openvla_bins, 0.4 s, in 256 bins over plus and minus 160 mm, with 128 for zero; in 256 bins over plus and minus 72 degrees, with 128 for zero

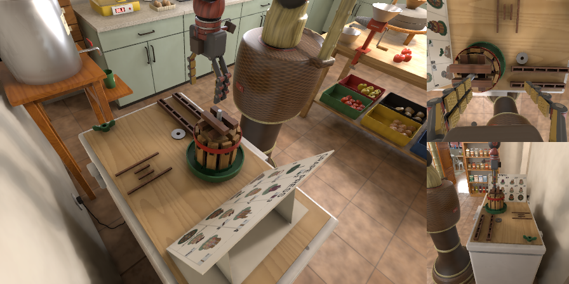R -23 -163 680, -5 68 73, -70 -55 46, 109. Base. Camera 674, 6 -68 -73

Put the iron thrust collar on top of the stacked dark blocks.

76 138 188 128 130 129 151 128 128 128
